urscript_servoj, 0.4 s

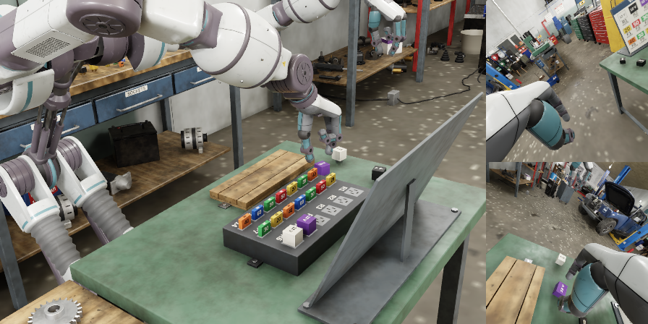R joints 144 7 -122 100 99 -23 17, 644 248 74, 0 0 -100, 30 95 0, 25, tips 22 27 153, 22 89 155, 9 55 92. L joints 27 75 34 94 80 -83 -7, 604 723 219, 1 0 -100, -100 4 -1, 8, tips 21 -38 153, 24 -78 155, 9 -55 92. Torso joints 385. Base. Camera 1239 -842 620, -55 72 -42, 81 59 -5
servoj([2.5217, 0.1289, -2.1357, 1.7453, 1.7346, -0.4044, 0.2975]) # right
rq_move(202) # right
set_thumb([0.022, 0.027, 0.153]) # right
set_index([0.022, 0.089, 0.155]) # right
set_middle([0.009, 0.055, 0.092]) # right
servoj([0.4698, 1.3103, 0.5900, 1.6357, 1.3933, -1.4405, -0.1190]) # left
rq_move(238) # left
set_thumb([0.021, -0.038, 0.153]) # left
set_index([0.024, -0.078, 0.155]) # left
set_middle([0.009, -0.055, 0.092]) # left
set_torso([0.385])
set_base([0.000, 0.000, 0.0000])

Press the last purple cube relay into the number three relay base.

servoj([2.4923, 0.1268, -2.1225, 1.7294, 1.6958, -0.4187, 0.3124]) # right
rq_move(203) # right
set_thumb([0.022, 0.028, 0.152]) # right
set_index([0.022, 0.090, 0.155]) # right
set_middle([0.008, 0.055, 0.092]) # right
servoj([0.4702, 1.3117, 0.5859, 1.6342, 1.3945, -1.4377, -0.1189]) # left
rq_move(239) # left
set_thumb([0.021, -0.038, 0.152]) # left
set_index([0.023, -0.078, 0.155]) # left
set_middle([0.009, -0.054, 0.092]) # left
